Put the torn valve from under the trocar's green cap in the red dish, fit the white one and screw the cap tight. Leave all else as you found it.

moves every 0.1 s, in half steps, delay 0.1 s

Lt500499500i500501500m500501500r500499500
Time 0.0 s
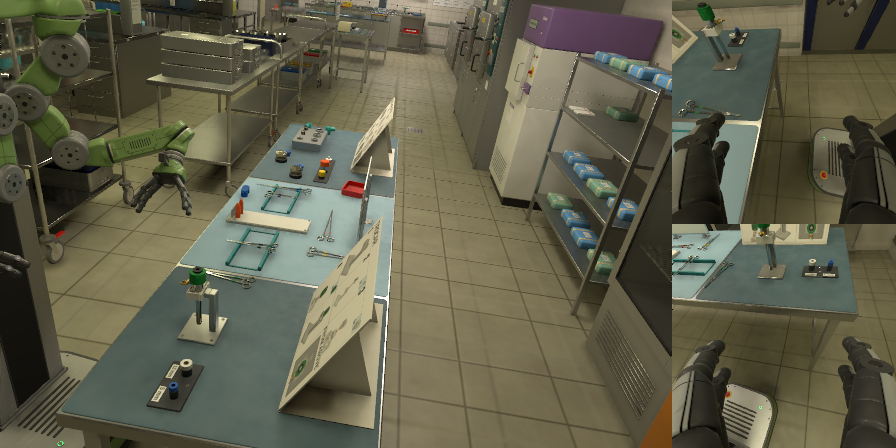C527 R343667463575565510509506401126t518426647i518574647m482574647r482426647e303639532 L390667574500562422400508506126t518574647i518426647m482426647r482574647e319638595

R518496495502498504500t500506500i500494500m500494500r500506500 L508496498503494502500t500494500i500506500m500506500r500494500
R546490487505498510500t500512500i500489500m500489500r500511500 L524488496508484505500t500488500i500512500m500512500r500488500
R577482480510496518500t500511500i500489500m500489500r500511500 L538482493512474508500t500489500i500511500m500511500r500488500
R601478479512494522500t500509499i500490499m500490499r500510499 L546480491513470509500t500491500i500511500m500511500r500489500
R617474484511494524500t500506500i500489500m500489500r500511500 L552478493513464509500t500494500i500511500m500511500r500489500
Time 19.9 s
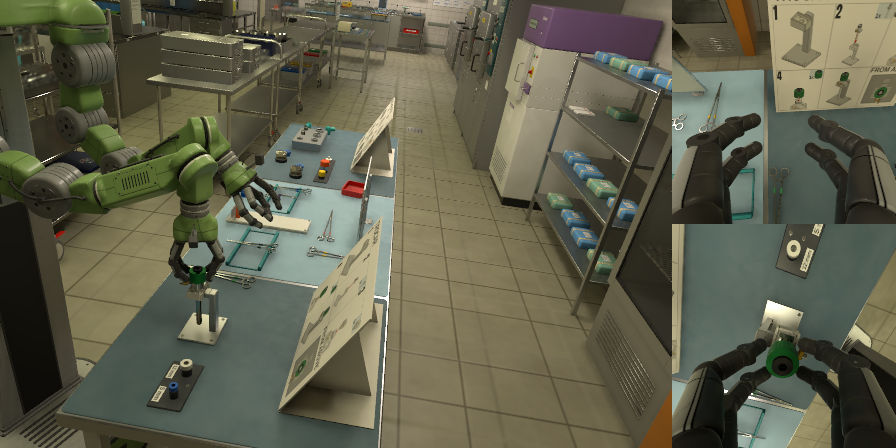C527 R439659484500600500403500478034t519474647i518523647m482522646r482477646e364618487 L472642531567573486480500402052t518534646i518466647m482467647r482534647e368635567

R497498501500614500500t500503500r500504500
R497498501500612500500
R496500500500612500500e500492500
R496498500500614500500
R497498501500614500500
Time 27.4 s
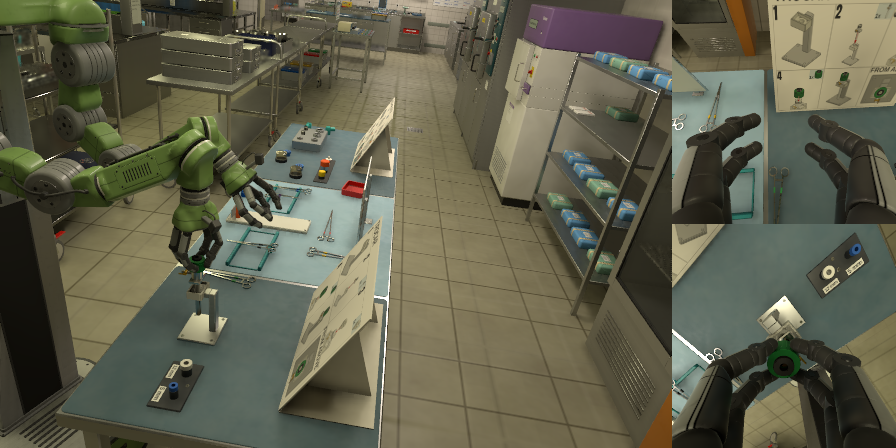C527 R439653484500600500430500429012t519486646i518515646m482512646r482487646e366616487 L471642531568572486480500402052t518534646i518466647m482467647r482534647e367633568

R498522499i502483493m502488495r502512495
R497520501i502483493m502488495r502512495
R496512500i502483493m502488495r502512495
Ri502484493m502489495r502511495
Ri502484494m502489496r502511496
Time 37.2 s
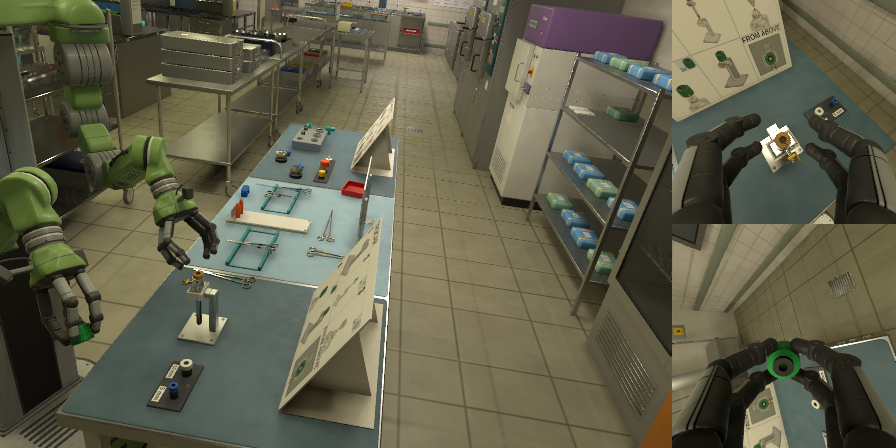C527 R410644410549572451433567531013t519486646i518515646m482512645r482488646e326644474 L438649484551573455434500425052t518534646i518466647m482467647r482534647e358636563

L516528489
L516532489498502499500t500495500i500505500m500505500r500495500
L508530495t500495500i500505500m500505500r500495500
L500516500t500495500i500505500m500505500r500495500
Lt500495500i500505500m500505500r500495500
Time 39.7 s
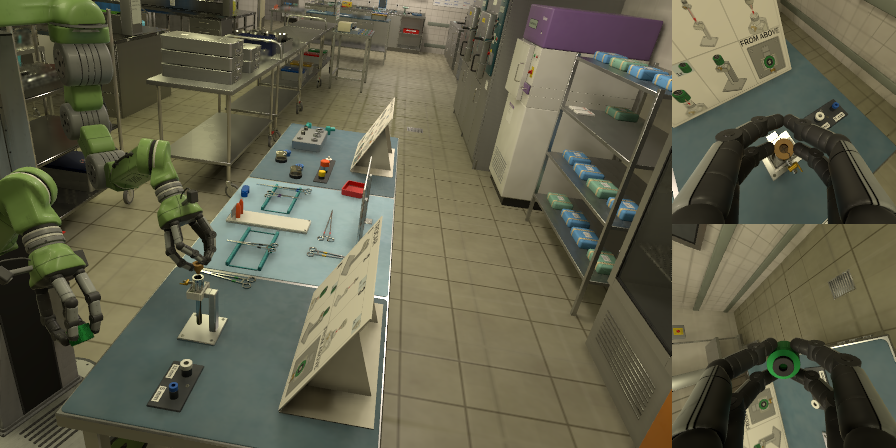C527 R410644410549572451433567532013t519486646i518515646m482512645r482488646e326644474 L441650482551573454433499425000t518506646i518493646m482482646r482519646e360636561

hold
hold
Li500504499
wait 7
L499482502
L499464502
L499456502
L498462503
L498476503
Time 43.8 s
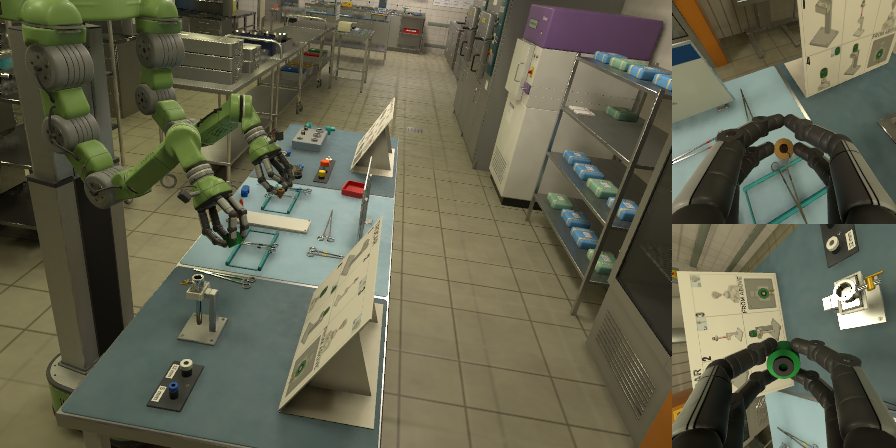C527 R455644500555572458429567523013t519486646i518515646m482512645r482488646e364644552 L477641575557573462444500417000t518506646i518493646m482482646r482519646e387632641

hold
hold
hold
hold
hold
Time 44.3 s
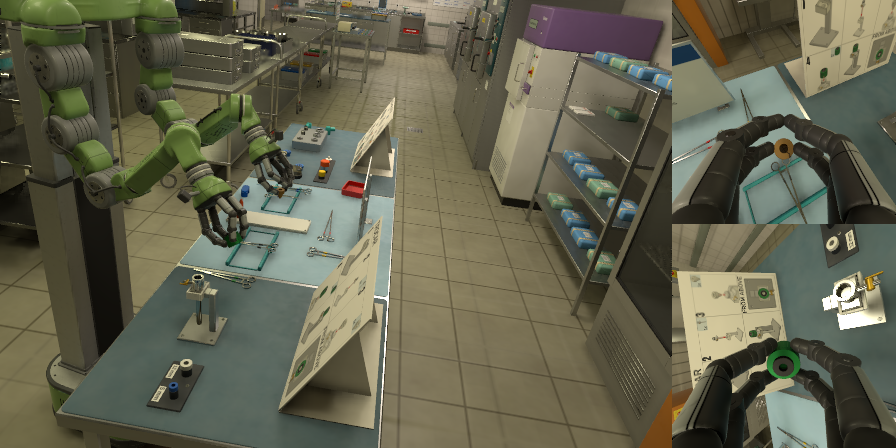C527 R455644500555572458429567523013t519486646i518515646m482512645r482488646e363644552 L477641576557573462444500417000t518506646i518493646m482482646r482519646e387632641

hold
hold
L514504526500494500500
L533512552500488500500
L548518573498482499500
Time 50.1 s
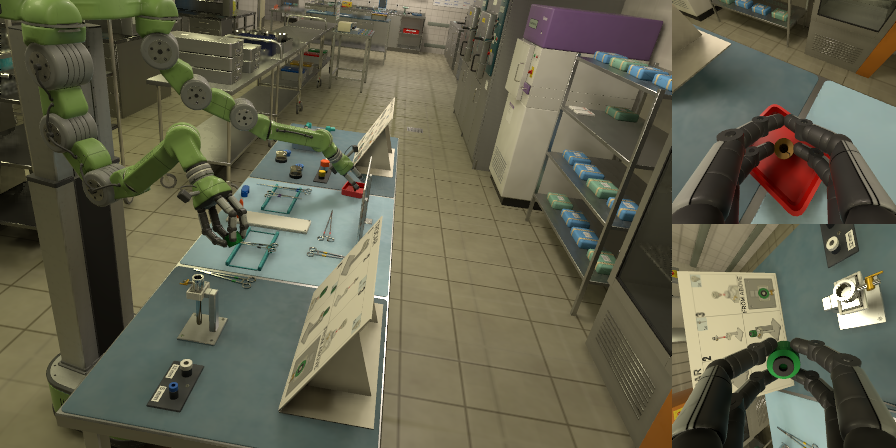C527 R455644500555572458429567523013t519486646i518515646m482512645r482488646e362643552 L540688716565571526537500407000t518506646i518493646m482482646r482519646e428620677

hold
hold
hold
hold
hold
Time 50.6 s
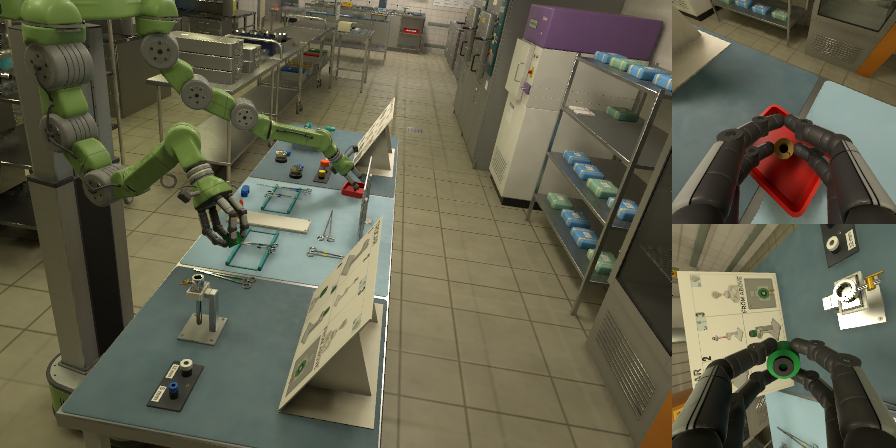C527 R455644500555572458429567523013t519486646i518515646m482512645r482488646e363643552 L540689716565571526537500407000t518506646i518493646m482482646r482519646e429620677

hold
hold
hold
hold
hold
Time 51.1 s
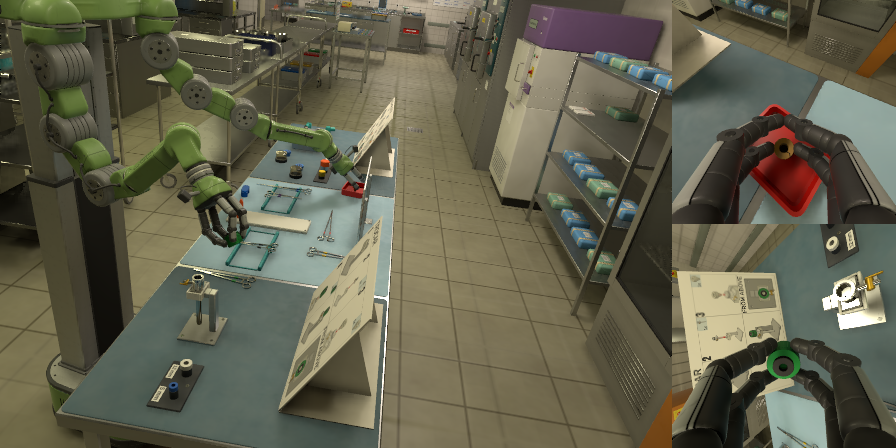C527 R455644500555572458429567523013t519486646i518515646m482512645r482488646e362643552 L540689716565571526537500407000t518506646i518493646m482482646r482519646e429620677

hold
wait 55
Li500502499
Lt500506501i500495500m500498500r500501500
L496498500498500499500t500519501i500481501m500490500r500510500
Lt500526501i500474501m500485501r500515501
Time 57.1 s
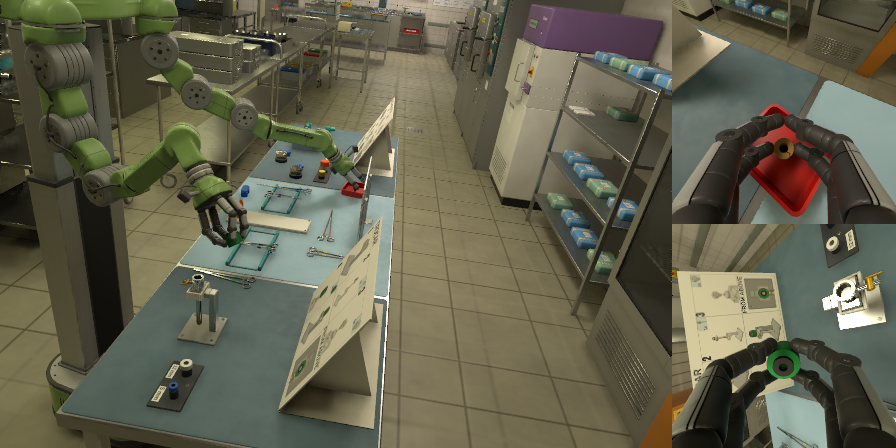C527 R455644500555572458429567523013t519486646i518515646m482512645r482488646e363643552 L540689715565571526537500407003t518510646i518491646m482481646r482520646e429620677

Lt500521500m500487500r500513500
L498494499500498500500m500492500
hold
L498492496
L493476488
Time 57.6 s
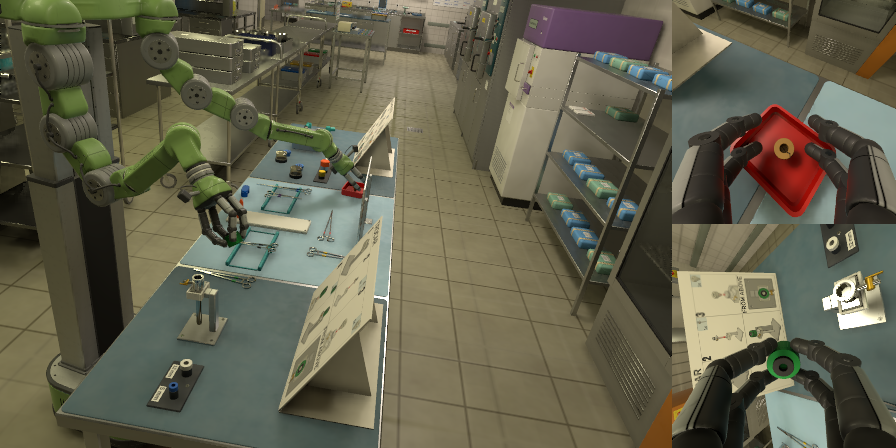C527 R455644500555572458429567523013t519486646i518515646m482512645r482488646e362643552 L540689716565571526538500407051t518534647i518467647m482466647r482534647e429620678

L488454474500504500500
L476454444500508500500
L468462416502510501500
L461470401503512502500
L462470400503514502500
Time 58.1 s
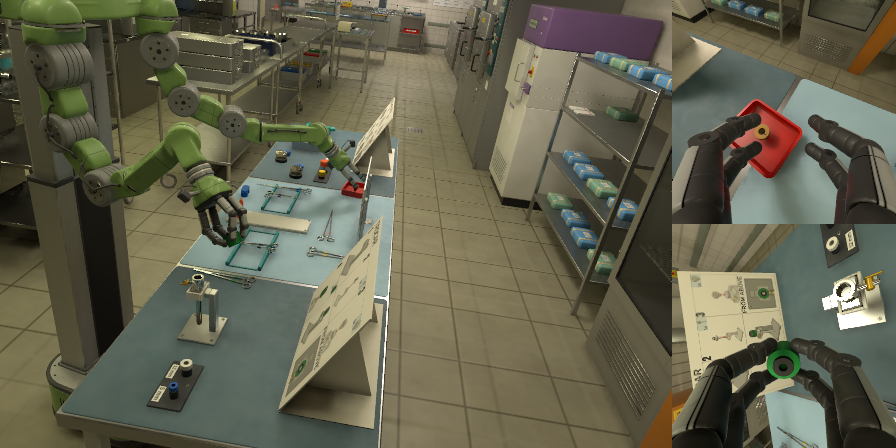C527 R455644501555572458429567523013t519486646i518515646m482512645r482488646e362643552 L536680705566571523533500406052t518534647i518467647m482466647r482534647e420626672

L459474400502514501500
Re503498499 L458474402502514501500e453528465
L455476403503516502500
L454474404503516502500
L453474403503516502500
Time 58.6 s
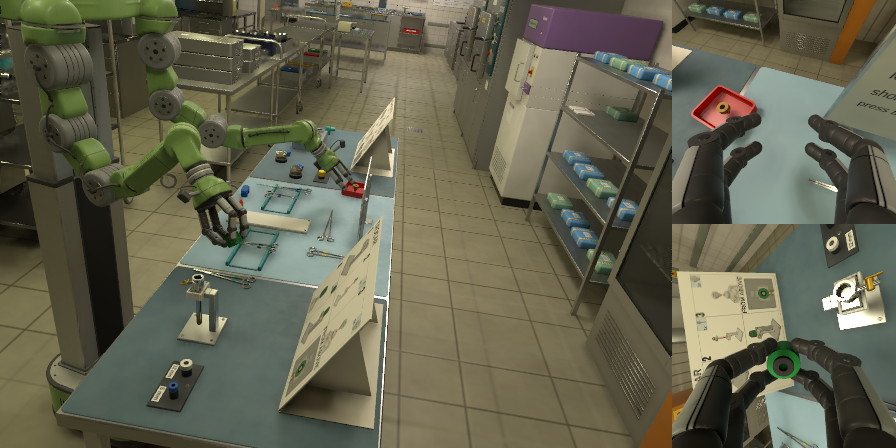C527 R455644500555572458429567523013t519486646i518515646m482512645r482488646e362642552 L526673679568571517521504402052t518534647i518467647m482466647r482534646e406634662

L450474404503516502500
L449474406503516502500
L449474408502516501500
L447474409503518502500
L447472409503518502500
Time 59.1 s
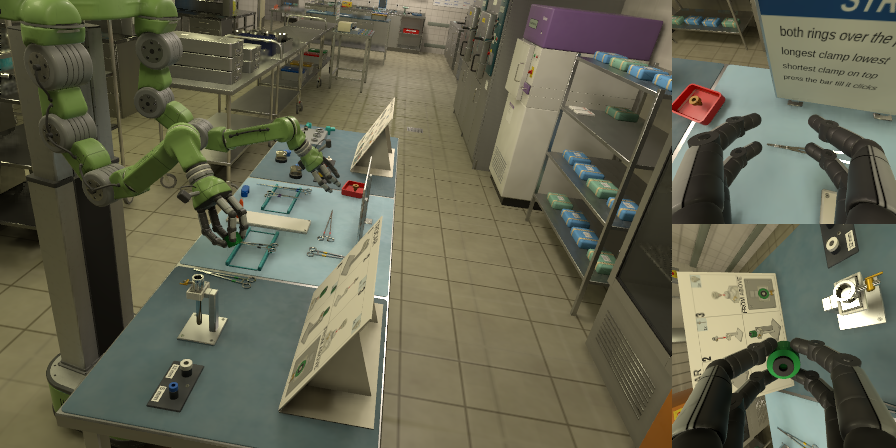C527 R455644500555572458429567523013t519486646i518515646m482512645r482488646e363642552 L512666652569572509506507400052t518534647i518467647m482466647r482534646e394636655

L447470409503520502500
L446472411503520502500
L444472410503520502500
L447470409504520500500
L449468408504520500500
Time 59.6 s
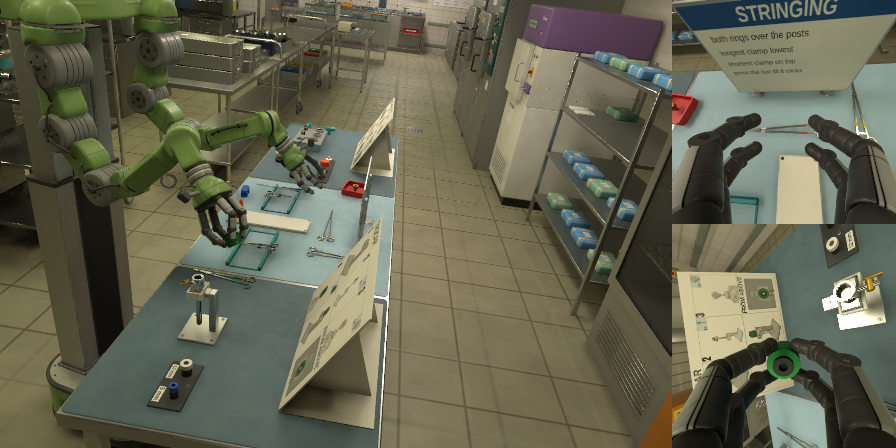C527 R455644500555572458429567523013t519486646i518515646m482512645r482488646e363642552 L498658628569572500488512401052t518534647i518467647m482466647r482534646e385636652

L451468409503520502500
L452468408503522502500
L456470405504522500500
L460468403504522500500
L461468404504522500500
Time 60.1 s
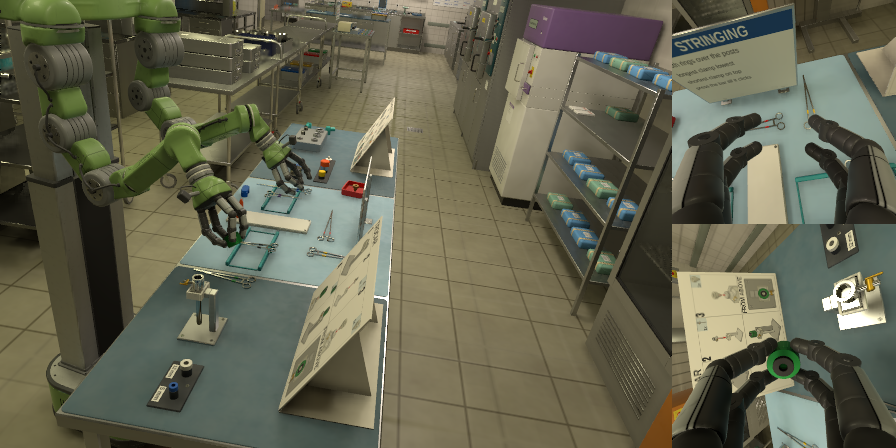C527 R455644500555572458429567523013t519486646i518515646m482512645r482488646e363642552 L486650603568572491470516406052t518534647i518467647m482466647r482534646e383634648

L463468405504522500500
L466468405503520499500
L470472417503518499500
L475478434503514499500
L485486464
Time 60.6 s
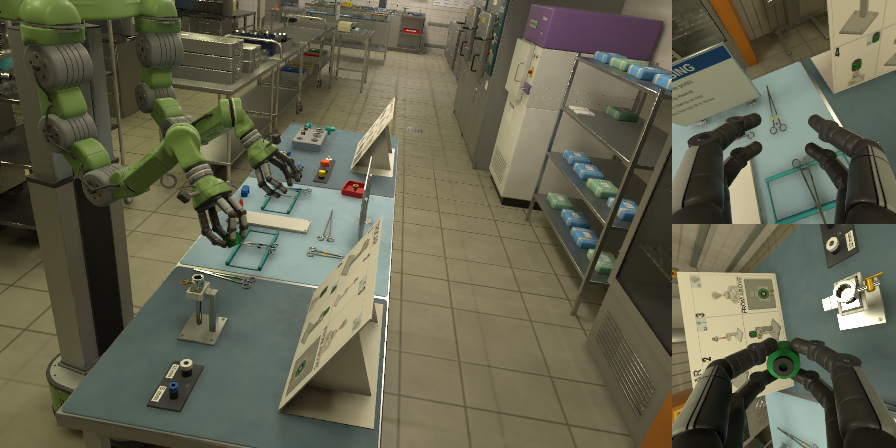C527 R455644500555572458429567523013t519486646i518515646m482512645r482488646e363642552 L478642578566573482455520413052t518534647i518467647m482466647r482534646e386629639

L493494488500504500500
hold
hold
hold
hold
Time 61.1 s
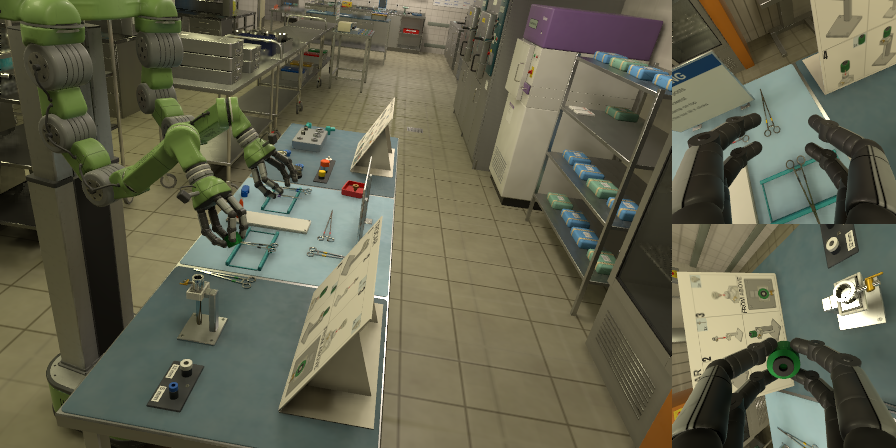C527 R455644500555572458429567523013t519486646i518515646m482512645r482488646e362642552 L476641575566573481452521415052t518534647i518467647m482466647r482534646e386628637

L500500504
L498500506
hold
hold
L499500502
L499500502
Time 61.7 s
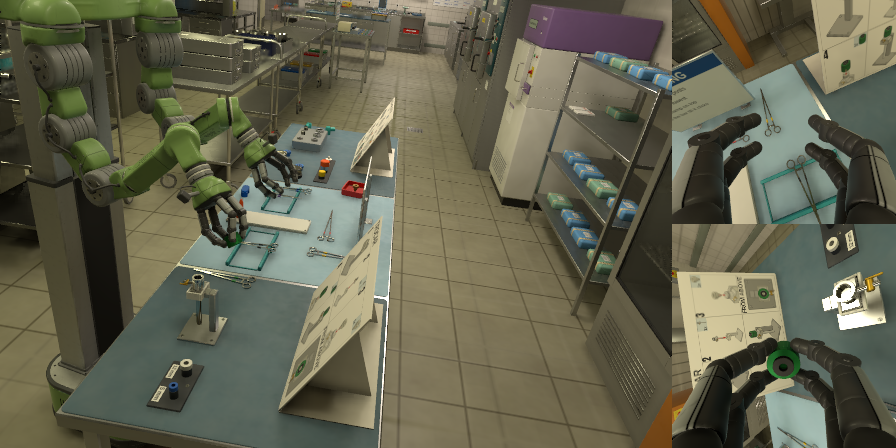C527 R455644500555572458429567523013t519486646i518515646m482512645r482488646e363642552 L477641576566573481452521415052t518534647i518467647m482466647r482534646e386629637

B500498500
B500492498
B500483495
B500473493
B501464491
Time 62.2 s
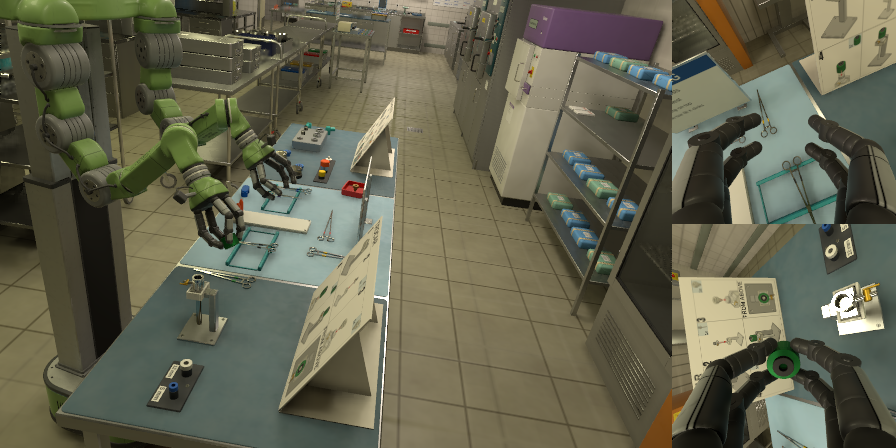C527 R454644497554572457429567523013t519486646i518515646m482512645r482488646e361642549 L476641573566573480452520415052t518534647i518467647m482466647r482534646e385629634

B501456489
B501449487
B500444485
B500441484
B500440484
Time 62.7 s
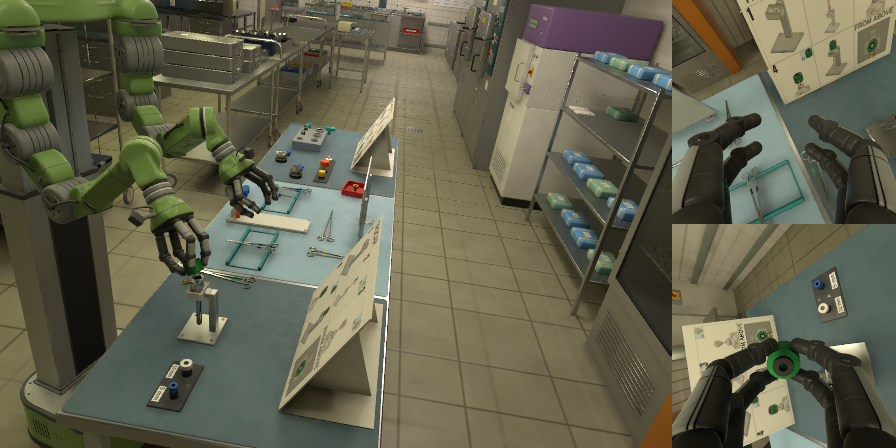C527 R439644464552572455431567527013t519486646i518515646m482512645r482488646e351642525 L465641539565573477448520417052t518534647i518467647m482466647r482534646e378629609

B501439485
B501440485
B500443485
B500447486
B500453488
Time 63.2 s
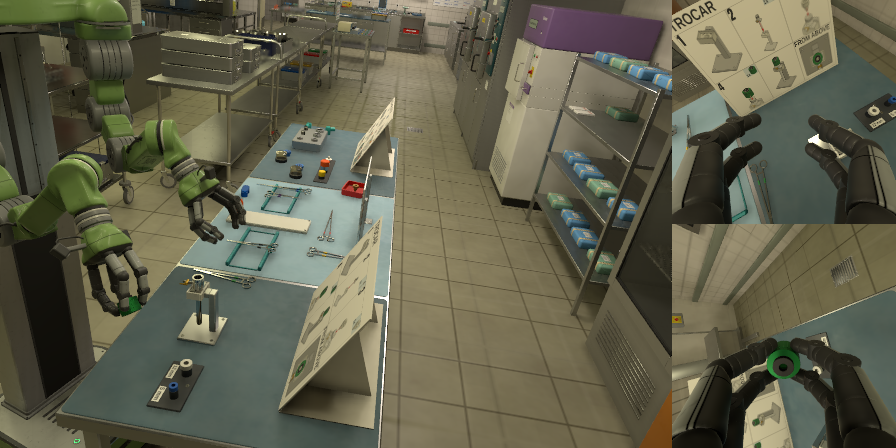C527 R420645428550573452432567531013t519486646i518515646m482512645r482488646e335642494 L450641501563573474443521420052t518534647i518467647m482466647r482534646e368629576

B500461490
B500469492
B501478494
B501488496
hold
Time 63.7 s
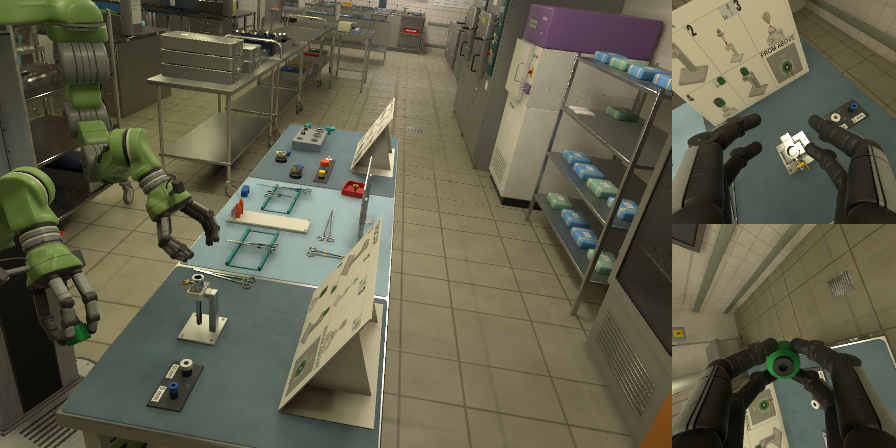C527 R408644409548572451433567533013t519486646i518515646m482512645r482488646e325642475 L440641481563573472441521422052t518534647i518467647m482466647r482534646e360629557

hold
hold
hold
hold
hold
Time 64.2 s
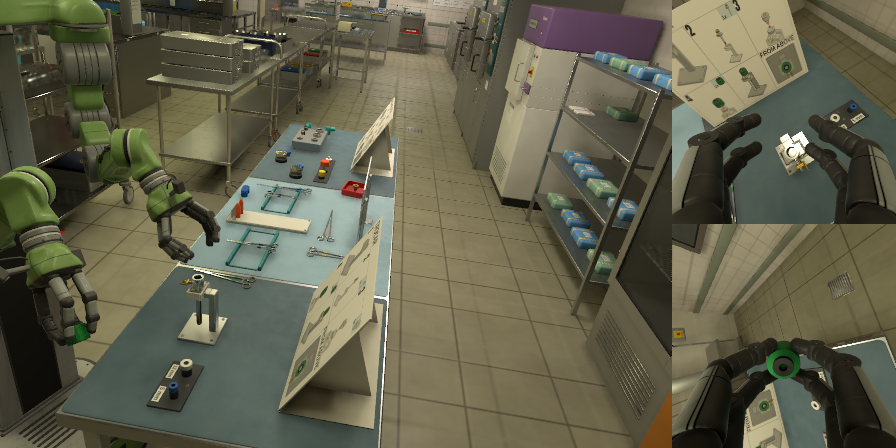C527 R409644410548572450433567533013t519486646i518515646m482512645r482488646e324642474 L441641481562573471440520422052t518534647i518467647m482466647r482534646e360629555

hold
hold
hold
L501506479494496501500
L503514450489492502500
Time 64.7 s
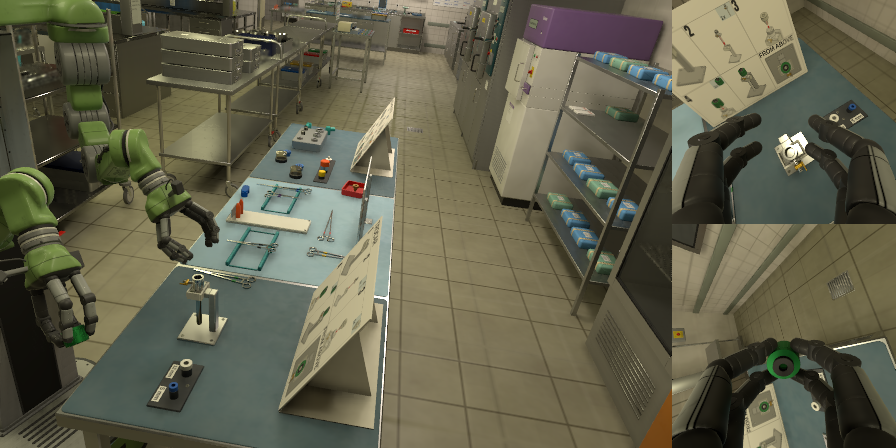C527 R408644409548572451433567533013t519486646i518515646m482512645r482488646e324642474 L441641481562573472440521422052t518534647i518467647m482466647r482534646e360629555

L502522426486488503500
L500532415485486502500
L498544413485486502500
L497554420483486504500
L495566433485490502500
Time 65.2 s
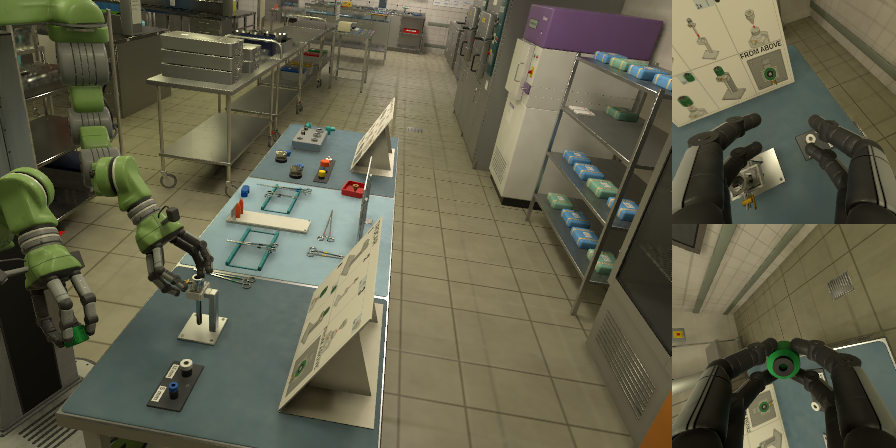C527 R408644409548572451433567533013t519486646i518515646m482512645r482488646e324642474 L442651460564571470450509414052t518534647i518467647m482466647r482534646e363627544

L494578446487492501500
L493588462490494501500
L495588475493496500500
L497582486
L499566494496500500500
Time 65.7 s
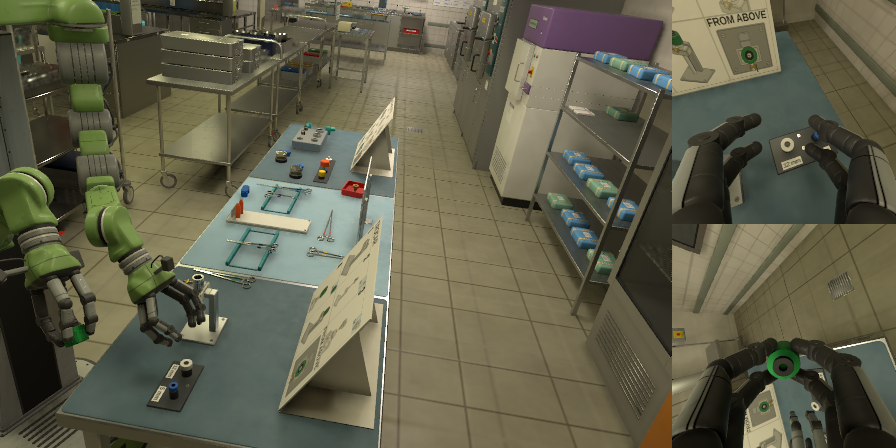C527 R408644409548572451433567533013t519486646i518515646m482512645r482488646e324642474 L441672448565570469456501410052t518534647i518467647m482466647r482534646e365629536

L497538501
hold
L498498503
hold
L502502501t500497500i500503500m500503500r500497500
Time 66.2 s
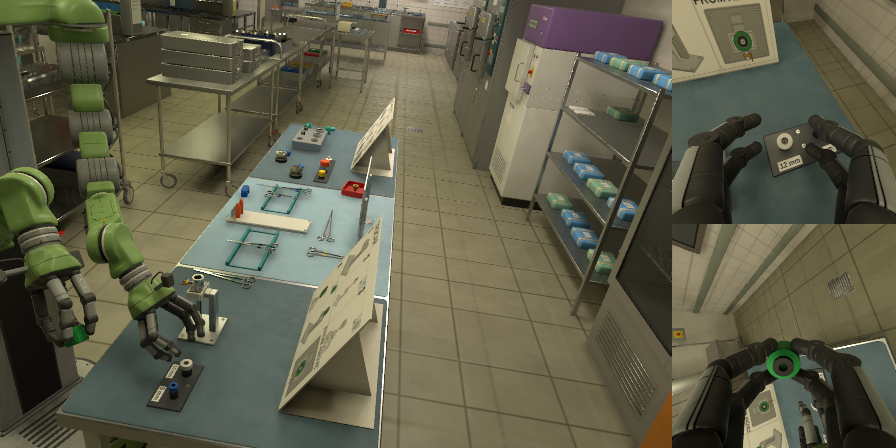C527 R408644409548572451433567533013t519486646i518515646m482512645r482488646e324642474 L441679447565569468456500410052t518534647i518467647m482466647r482534646e365631536

L510522495t500492500i500509500m500508500r500492500
L518540490t500488500i500513500m500512500r500488500
L515542491t500488500i500513500m500512500r500488500
L507532497t500489500i500506500m500512500r500488500
L499518502t500495500i500506499m500505500r500495500
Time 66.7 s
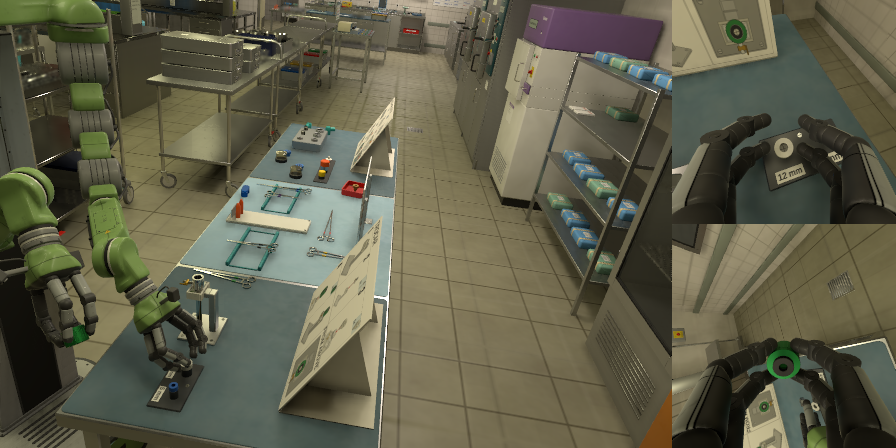C527 R409644409548572451433567533013t519486646i518515646m482512645r482488646e324642474 L444687445565569468456500410026t518521647i518479647m482478647r482522647e367630533

L498504503t500496500m500505500r500495500
Lt500498499i500506498m500504498r500496498
Lt500495497i500510496m500509496r500491496
Lt500493497i500512496m500513495r500487495
hold
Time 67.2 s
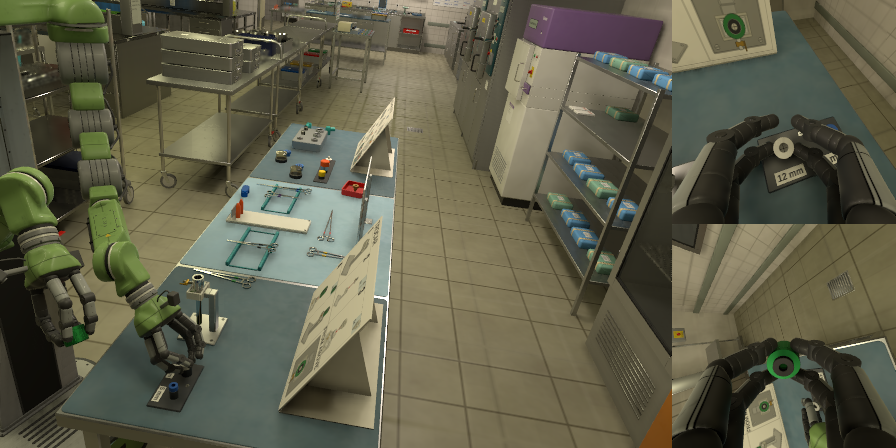C527 R408644409548572451433567533013t519486646i518515646m482512645r482488646e324642474 L444688445565569468456500410009t518514645i518489644m482482646r482518646e367630532

hold
hold
Li500500499
L498496503
L498490503t500506503i500490505m500502501r500498501
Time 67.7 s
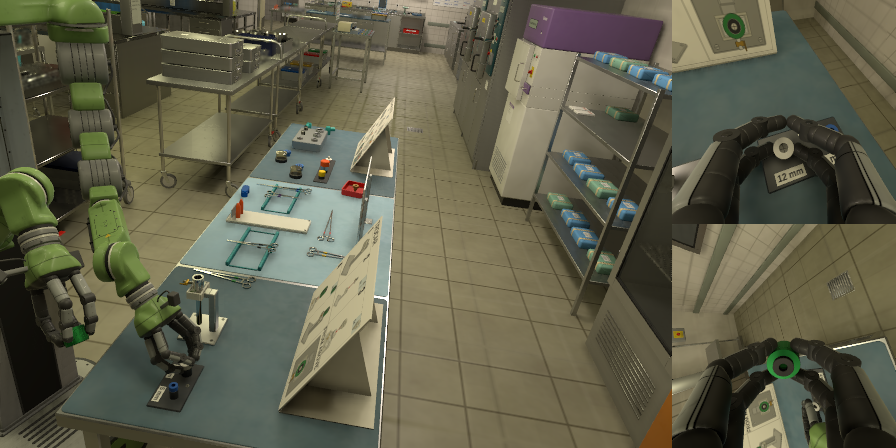C527 R408644409548572451433567533013t519486646i518515646m482512645r482488646e324642474 L444688445565569468456500410000t518510644i518495642m482483646r482517646e367630532

L499480502i500490505m500503501r500497501
L499468502
L499464502
L499476502m500505499r500495499
L500490504
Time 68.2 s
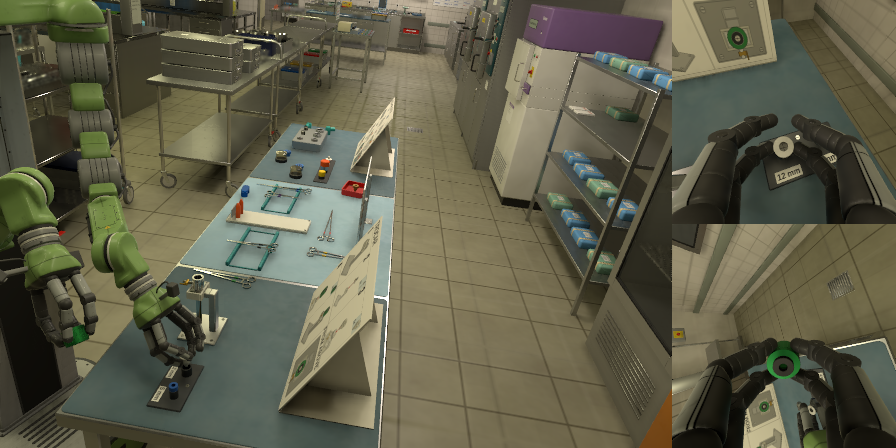C527 R408644409548572451433567533013t519486646i518515646m482512645r482488646e324642474 L444682445565569468456500410014t518515647i518485647m482482648r482518648e367629533

Lm500506498r500494498
hold
L499494502m500507498r500493498
L500472504m500507497r500493497
L500448507500502500500m500508497
L502424515500504500500r500492497
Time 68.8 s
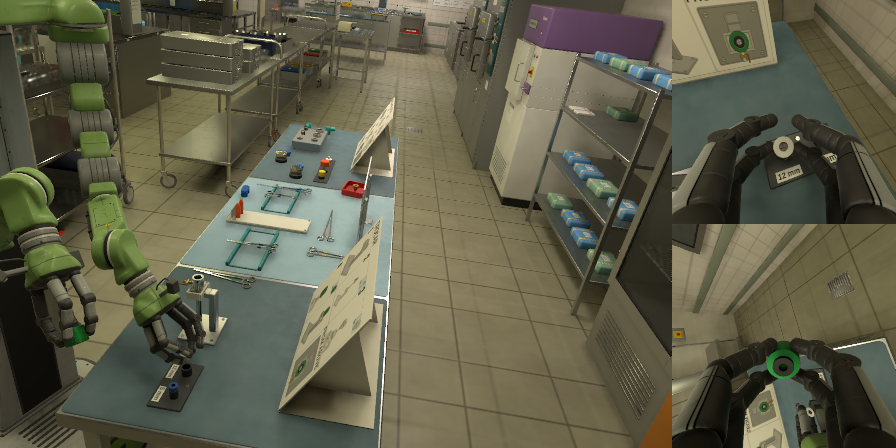C527 R408644409548572451433567533013t519486646i518515646m482512645r482488646e324642474 L444681445565569468456500410015t518516647i518485647m482482648r482518648e367629533

L502412527502504501500m500508497
L503410540502508501500m500509497r500491497
L506416554501510503500
L506430568501514503500
L506440580502516501500m500510496r500490497
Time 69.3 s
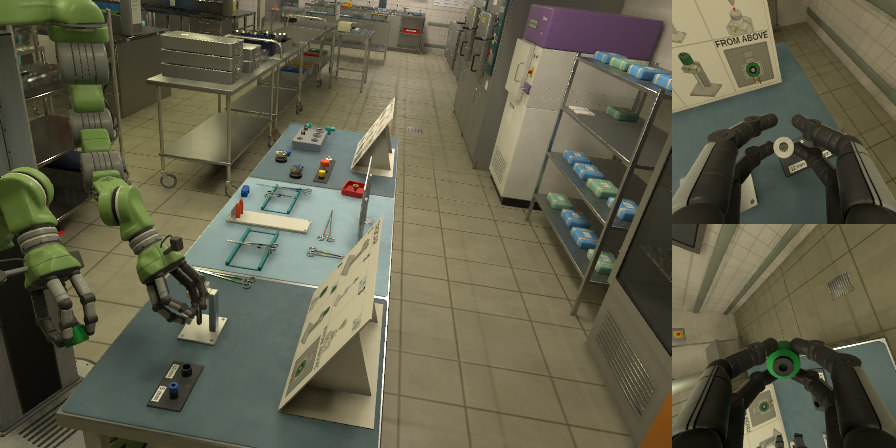C527 R408644409548572451433567533013t519486646i518515646m482512645r482488646e324642474 L444659453562570464450500413015t518516647i518485647m482482647r482518647e366628541

L502454589500520500500r500490496
L500462593500520500500r500489496
L498474584499518497500m500510496
L497482567499514497500m500511496r500489496
L497492538500508500500r500488496
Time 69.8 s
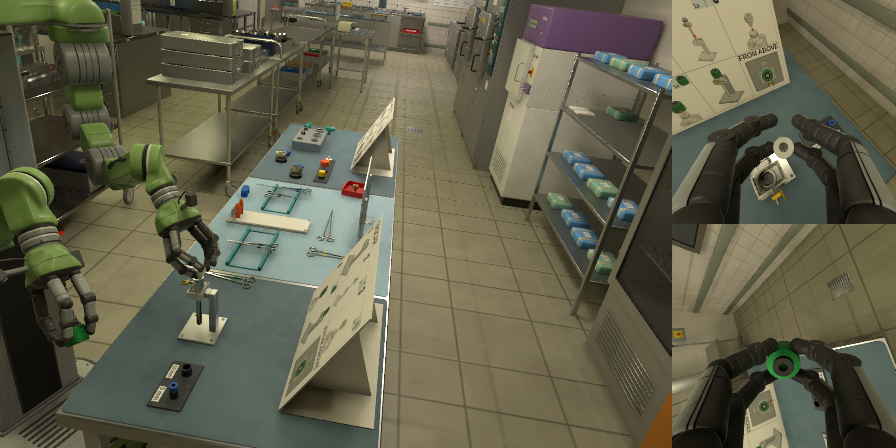C527 R408644409548572451433567533013t519486646i518515646m482512645r482488646e324642474 L445647474556569454436500423015t518516647i518485647m482482647r482517647e362630557

Lm500512496
L499500502
Lr500487496
Lm500513496
hold
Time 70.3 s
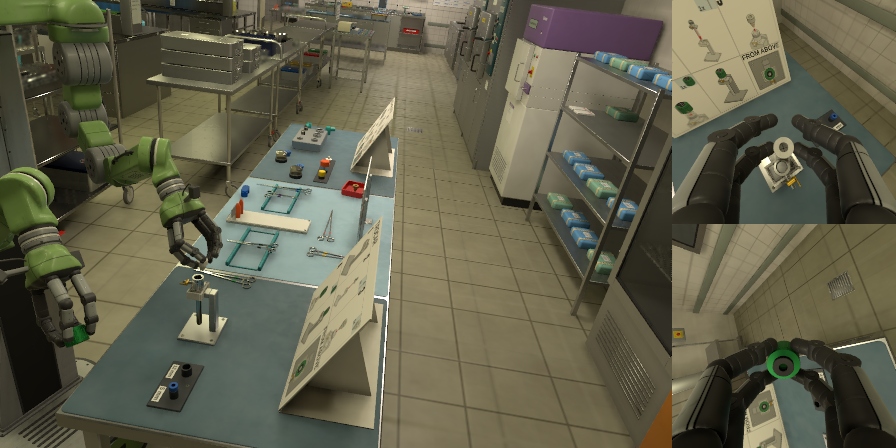C527 R409644409548572451433567533013t519486646i518515646m482512645r482488646e324642474 L444646479554569452434500425015t518516647i518485647m482483647r482517647e360631560

L495506508
L485524516m500514495r500486495
L479540522501500498500
L483540515
L490534508m500515495r500485495
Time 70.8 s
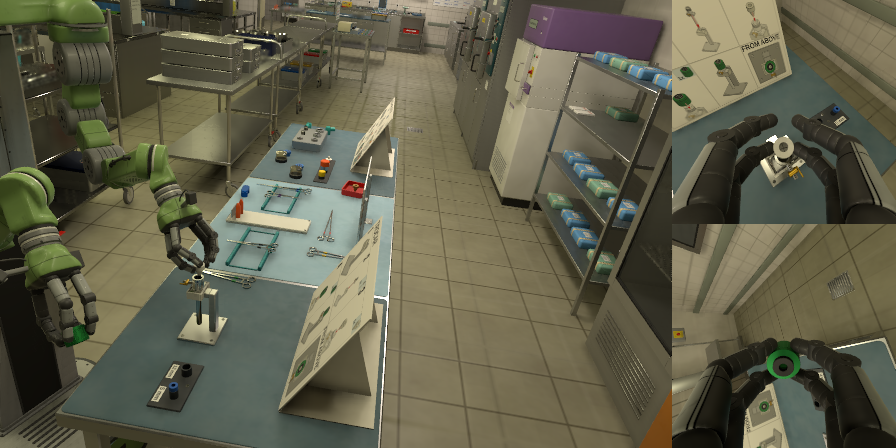C527 R408644409548572451433567533013t519486646i518515646m482512645r482488646e324642474 L441652482554569452434500425015t518516647i518485647m482483647r482517647e357633564

L495528504
L499520502r500485494
Lm500516494
L499502502r500484494
hold
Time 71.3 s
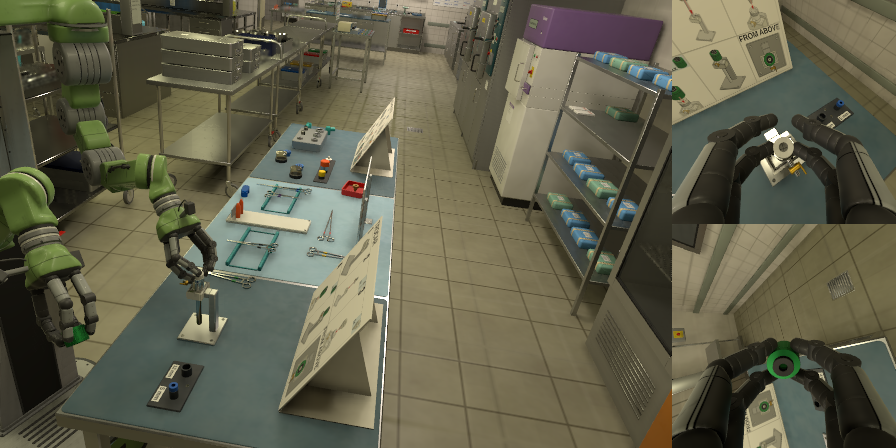C527 R408644409548572451433567533013t519486646i518515646m482512645r482488646e324642474 L441657482554569452434500425015t518516647i518485647m482483647r482517647e355635565

Lm500517494
R505498508501496503500 Lt500504500i500495500m500512495r500488495
R517498522502488508500 Lt500510500i500490500m500506495r500495495
R527496539502480515500 Lt500515500i500485500m500498496r500503496
R536494551503474521500 L499498502497498501500t500514500i500485500m500493497r500508497
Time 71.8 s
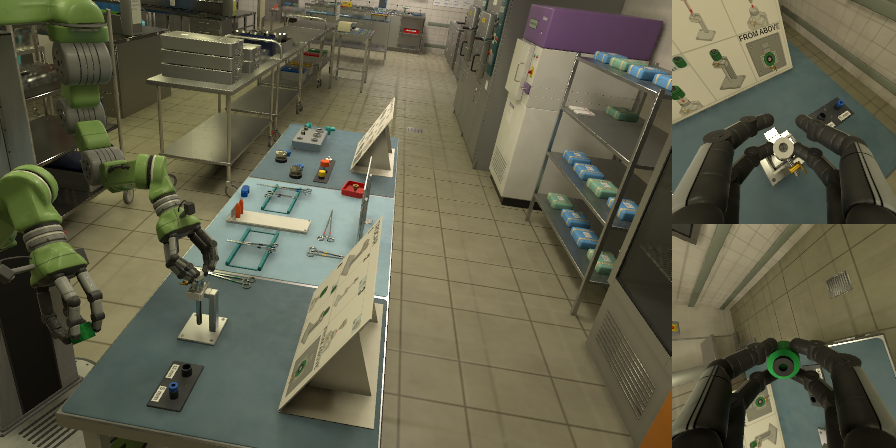C527 R411644412548575454429564529013t519486646i518515646m482512645r482488646e326642474 L441657482554569452434501425028t518522647i518479647m482482646r482518645e355635565

R541492559505470522500 Lm500490499r500511499
R541494562505468522500t499508497i500487495m500488496r500512495 Lm500488501r500512502
R538494562505468522500t499509496i500486494m500487495r500514494 L500488504m500490503r500510503
R536494563505468522500i500485494m500486494r500515494 L506462509500498500500m500493503
R535494565505468522500 L518442523502492501500
